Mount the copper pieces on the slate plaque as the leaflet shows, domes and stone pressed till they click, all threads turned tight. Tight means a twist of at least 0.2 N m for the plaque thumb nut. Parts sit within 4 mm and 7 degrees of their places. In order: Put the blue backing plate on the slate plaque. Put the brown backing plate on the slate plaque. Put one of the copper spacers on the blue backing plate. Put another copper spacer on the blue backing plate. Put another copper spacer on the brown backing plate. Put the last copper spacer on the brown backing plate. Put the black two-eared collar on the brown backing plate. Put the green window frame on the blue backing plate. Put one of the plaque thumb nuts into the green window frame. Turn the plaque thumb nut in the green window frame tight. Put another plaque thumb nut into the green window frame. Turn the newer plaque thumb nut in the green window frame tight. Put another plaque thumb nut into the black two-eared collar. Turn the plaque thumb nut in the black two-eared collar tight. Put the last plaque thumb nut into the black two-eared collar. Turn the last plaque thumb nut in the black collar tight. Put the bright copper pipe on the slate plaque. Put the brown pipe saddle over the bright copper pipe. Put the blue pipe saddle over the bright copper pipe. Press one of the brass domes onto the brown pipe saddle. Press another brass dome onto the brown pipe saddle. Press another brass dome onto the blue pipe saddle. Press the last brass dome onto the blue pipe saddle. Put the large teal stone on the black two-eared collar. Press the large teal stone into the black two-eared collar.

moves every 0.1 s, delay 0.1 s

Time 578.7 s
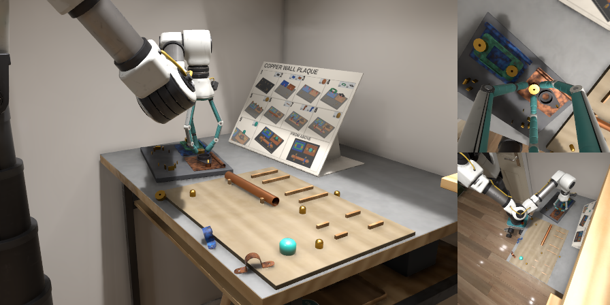C516 R480586552500600500566500425030t500479699i518511699m481510700e473529463

R499498499500426500500e533476494
R499499499500425501500
R499499499500425501500
R499499500500425501500
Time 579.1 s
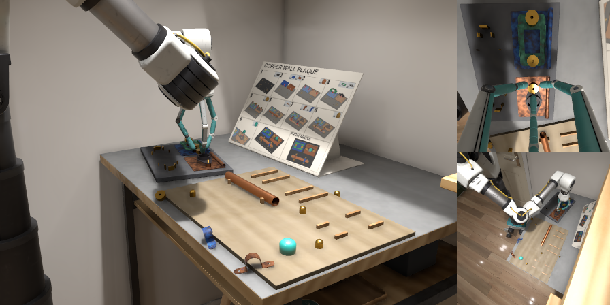C516 R480586552501600500600499491030t500479700i518511699m481511700e481523461

R498499500500425501500e523475500
R499499499499425500500
R499499499500425500500
R499499499500424500500
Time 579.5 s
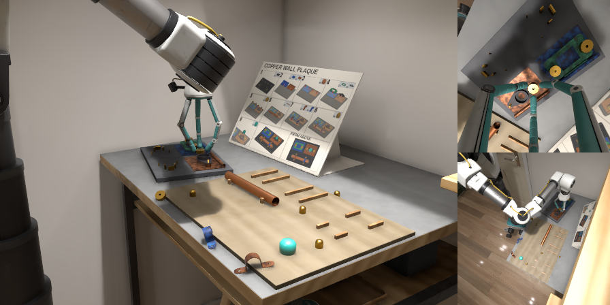C516 R480586552501600500571500571030t500479700i518511699m481510700e489515461

R498498500500424501500
R499498500499425501500
R499499500499425500500e513477504
R499499500500425500500
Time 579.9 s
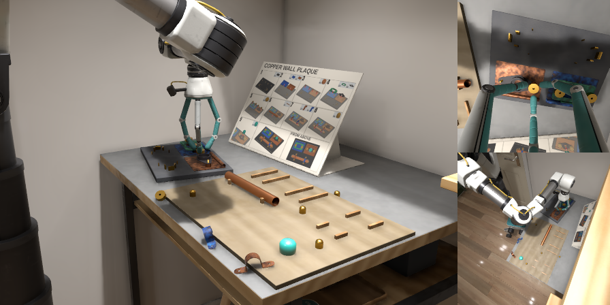C516 R480586552500600500479500598030t500479700i518511699m481510700e495506462

R499499500500425500500
R499499500500425500500
R499499500500425500500
R499499500500424500500
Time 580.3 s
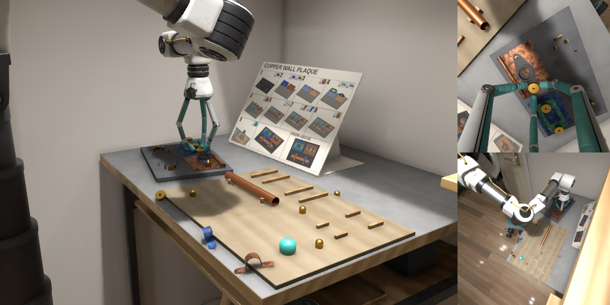C516 R480586552500600500417500555030t500479700i518511699m481510700e498501463

R499498499499424500500e508479505
R498498500499424500500
R498498500499425500500
R498499500500425500500t500503500i498499500m503499500
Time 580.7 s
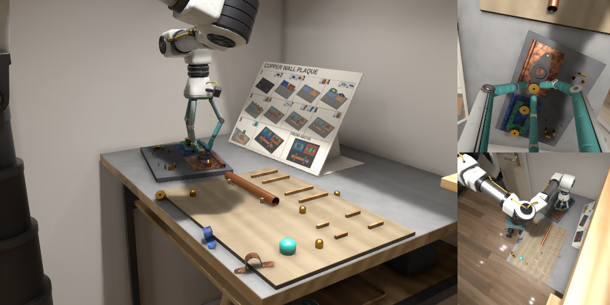C516 R480586552500600500409500460030t500479700i518511699m481510700e501493466

R499501500500425501500t500506500i496498500m505497500
R499503499500429501500
R499503500500449500500t500506500i496498500m505497500
R499503500500476500500t500501499i496498500m501500499
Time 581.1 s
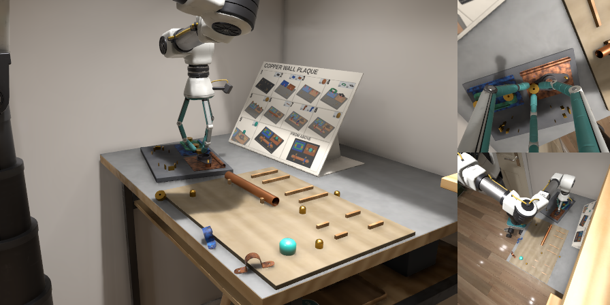C516 R480586552500600500470500405022t500483700i515509699m485508700e502489467

R499502500500514500500t500504499i497497499m506498498e500501500
R499501499500545500500t500508497i490493496m513495495
R499500500500565500500t500514495i484490493m519491493
R499500499500573499500t500514495i481491493m518489493
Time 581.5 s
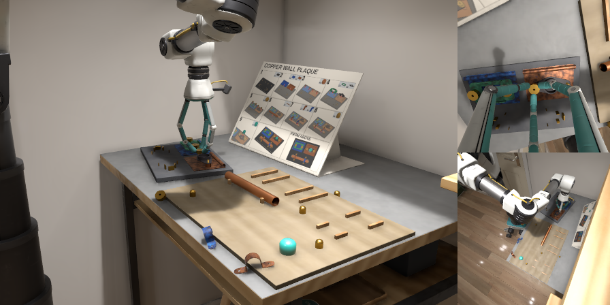C516 R479587552500600500454500411020t500484699i515508699m487508699e501491466

R499500499500576499500i481491493
R499500499500576499500
R498500499500576500500m517491494
R498500499500575500500e494516495
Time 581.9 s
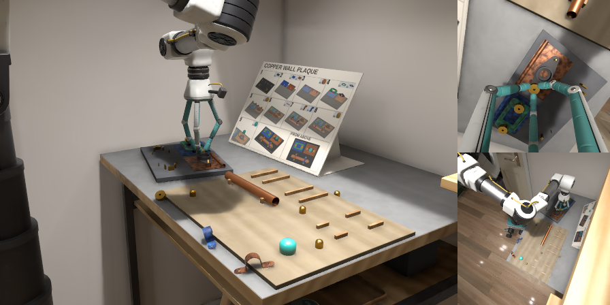C516 R480587552500600500402500479018t500485699i515508699m487507699e499497464

R498500499500575500500
R498499500500575500500
R497499500500576500500
R497499500500576500500
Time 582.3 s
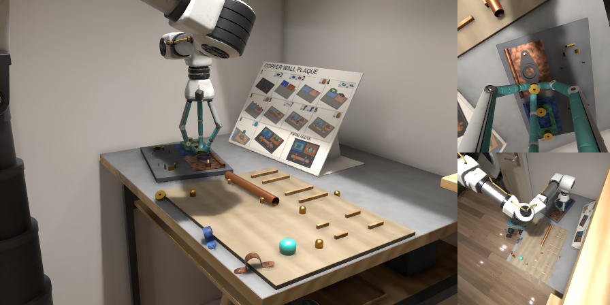C516 R480587552500600500422500562018t500485699i515508699m487507699e497503463

R497500500500576500500
R497500501500576499500e488520497
R497499501500575499500
R498499501500575499500
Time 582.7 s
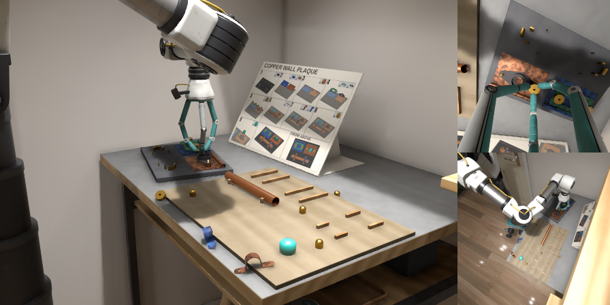C516 R480587552500600500500500600018t500485699i515508699m487507699e493510462

R498499501500575500500
R498499502501576500500
R498499502501576500500i481491493e480522499
R499499502500576499500
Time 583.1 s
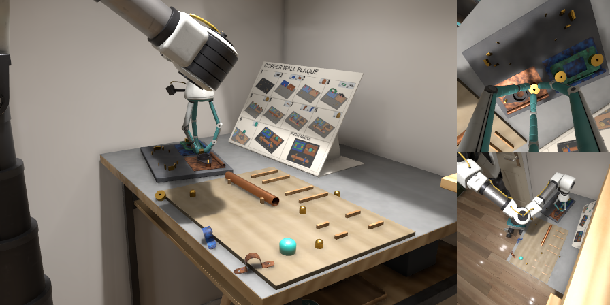C516 R480587552500600500569500572018t500485699i514508699m486507699e488516461

R499499502500576499500
R499499502500576499500e476522502
R499499501500575499500
R500499501500575499500i482490492m519492493
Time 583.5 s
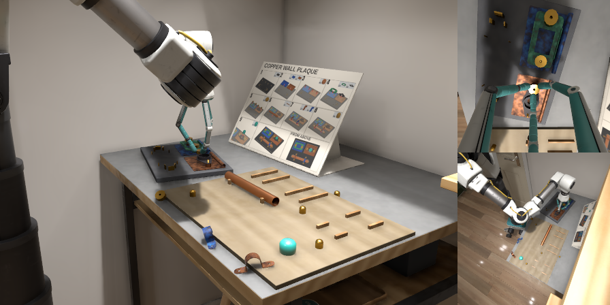C516 R479587552500600500598500480018t500485699i514509699m486507699e478526462

R500499501500576499500
R500499501500572499500t500509497i486492494m514494495e469519506
R499499500500551499500t500503499i495498499m505498499
R500498500500527499500t500499500i500500501m499500500
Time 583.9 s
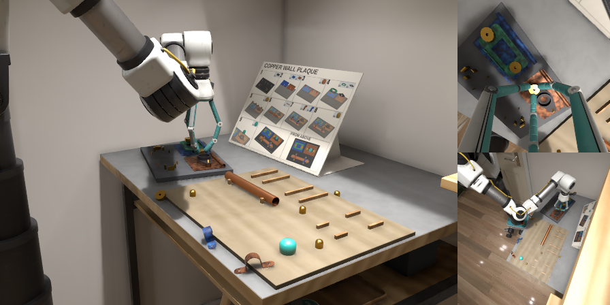C516 R479587552499600500557500418019t500485699i514509699m486507699e470531463

R500498500500510499500t500499500i501501500
R499498500t500498500i501501500m498500500
Rt500498500i502501500m498501500
Rt500497500i503502500m497502500
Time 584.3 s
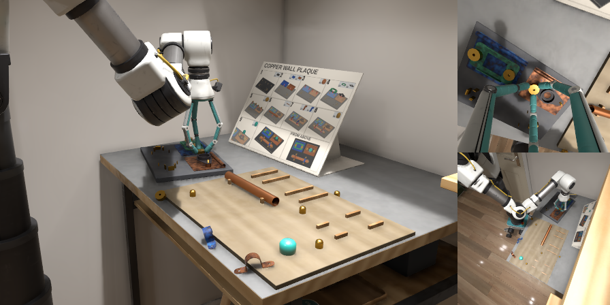C516 R480587552500600500536500407024t500482699i515510699m483508700e467533464

hold
Rt500498500i502501500
R499497500500487500500t500498500i501500500
R499495500500464500500m500501500
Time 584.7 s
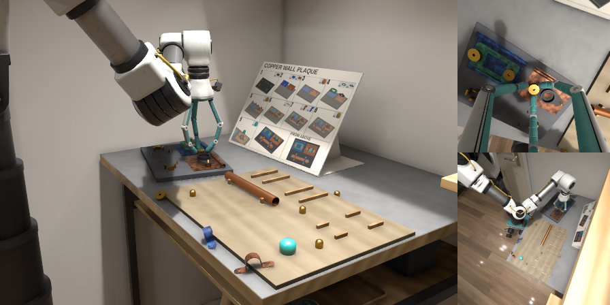C516 R480587552500600500537500407030t500480699i518511700m481510700e467533464

R499494500500443500500e529482494
R499495500500431500500e534478493
R499497499500427500500e534476494
R499499499500426501500
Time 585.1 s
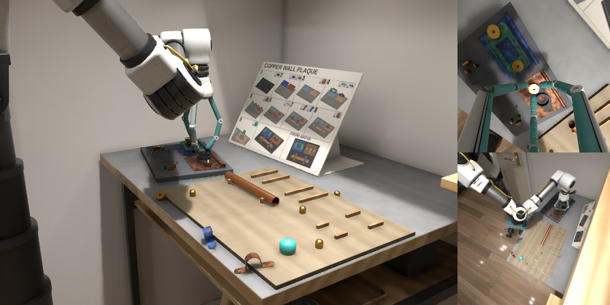C516 R480586552501600500585499448031t500478699i519511700m481511700e477526462

R499499499500426501500
R499499499500426501500
R499499500500426501500e524475499
R498499500500426501500
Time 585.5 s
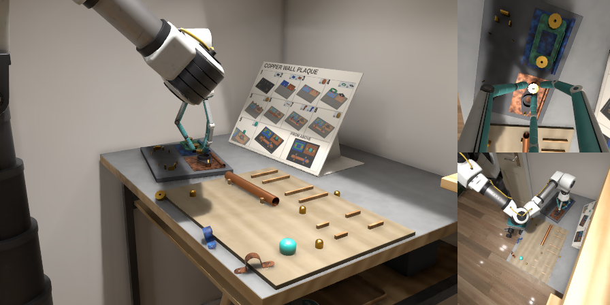C516 R480586552500600500595500531031t500478699i519511700m481511700e486519461

R499499500500426500500
R498499499500426500500
R499499499499426500500
R499498500499426500500
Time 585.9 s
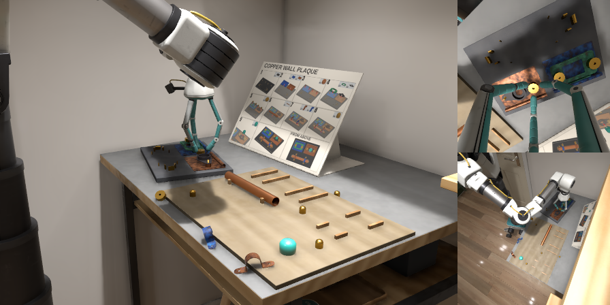C516 R480586552500600500547500588031t500478699i519511700m481511700e491513461

R499498500500426500500e515477504
R499499500500426501500
R498499500500426501500
R499499500500426500500
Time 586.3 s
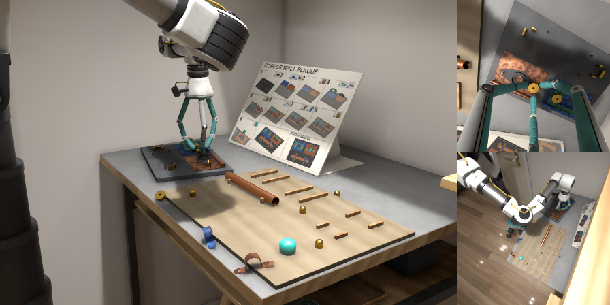C516 R480586552500600500453500588031t500478699i519511700m481511700e496504463

R499499500500426500500
R499498499500425500500
R499499500499425500500e508480505
R499499500499426500500
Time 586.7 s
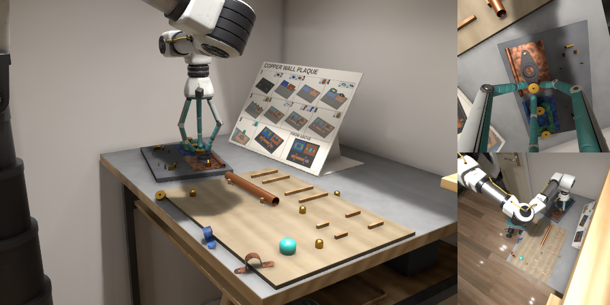C516 R480586552500600500402500521031t500478699i519511700m481511700e499498464

R499499501500426500500
R498498500500426500500
R498500499500426500500t500505500i496497500m505497499e506483504
R499502499500426500500t500509500
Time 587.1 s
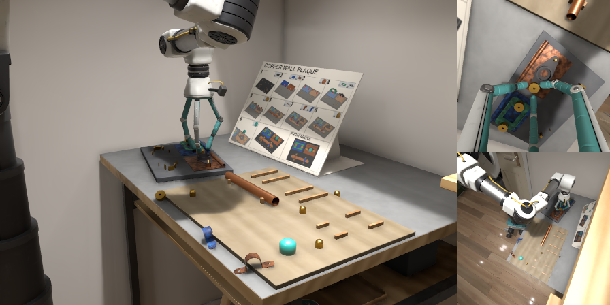C516 R480586552500600500415500447031t500478699i519511700m481511700e501493465

R499504500500438500500t500504500i496497500m505497500
R499504500500461500500t500504500i496497500m504498500
R498503499500496500500t500503499i496498499m504499499
R499501500500531500500t500509497i489494496m511496496
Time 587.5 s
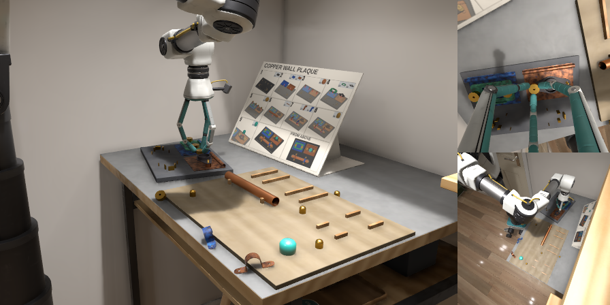C516 R480587552500600500473500404021t500484700i515509700m484508700e502489467

R499501500500556500500t500509497i488493495m512495495
R499500499500569500500t500511497i485492495m513493496e496514495
R499500499500574500500t500511497i484492494m513492495
R499500499500575500500t500513496i482491494m514491495
